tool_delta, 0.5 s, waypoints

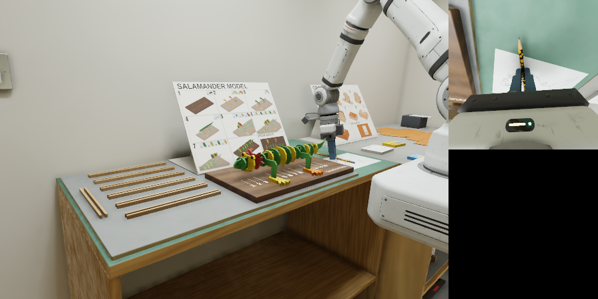R 409 276 1056, 18 98 -10, 51 0 86, 6. Base. Camera 293, 1 24 97, 100 -2 0

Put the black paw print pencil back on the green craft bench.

R499500502500501500511 B500500500
